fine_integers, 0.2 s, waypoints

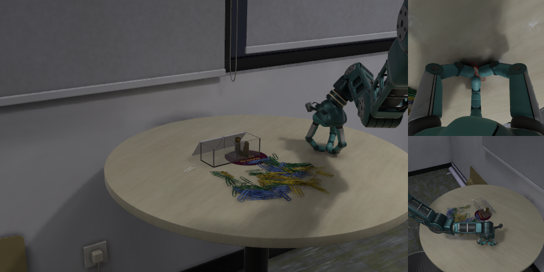R 536 -254 -3, 1 0 -100, -52 -85 0, 10, tips 0 -12 135, 12 7 135, -11 7 135. Camera -437 793 524, 80 -50 -32, -53 -85 0
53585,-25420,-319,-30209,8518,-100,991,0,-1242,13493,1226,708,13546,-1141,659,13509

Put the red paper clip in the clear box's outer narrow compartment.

53546,-25333,370,-30187,8523,-34,0,0,-1196,13468,782,440,13359,-896,448,13340
